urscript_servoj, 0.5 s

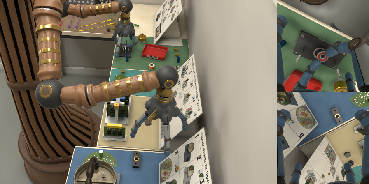R joints 102 53 -81 104 55 -105 -95, 445 -680 1012, 0 0 -100, 0 100 0, 195, tips 0 -110 179, 109 0 179, 0 109 179, -109 0 179. L joints -79 -18 59 117 17 -107 -8, 462 194 836, -1 -1 -100, -83 56 1, 23, tips 0 22 162, 116 0 177, -1 -21 162, -116 0 177. Torso joints 493. Base. Camera 143 -1465 1973, 19 72 -67, 98 -21 5
servoj([1.7837, 0.9329, -1.4170, 1.8235, 0.9654, -1.8392, -1.6665]) # right
rq_move(0) # right
set_thumb([0.000, -0.110, 0.179]) # right
set_index([0.109, 0.000, 0.179]) # right
set_middle([0.000, 0.109, 0.179]) # right
set_ring([-0.109, 0.000, 0.179]) # right
servoj([-1.3786, -0.3197, 1.0311, 2.0395, 0.2976, -1.8653, -0.1327]) # left
rq_move(224) # left
set_thumb([0.000, 0.022, 0.162]) # left
set_index([0.116, 0.000, 0.177]) # left
set_middle([-0.001, -0.021, 0.162]) # left
set_ring([-0.116, 0.000, 0.177]) # left
set_torso([0.493])
set_base([0.000, 0.000, 0.0000])

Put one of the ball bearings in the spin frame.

servoj([-1.3940, -0.2909, 1.0451, 2.0100, 0.2615, -1.8537, -0.0874]) # left
rq_move(244) # left
set_thumb([0.000, 0.017, 0.159]) # left
set_middle([0.000, -0.013, 0.157]) # left
set_base([0.000, 0.000, -0.0002])
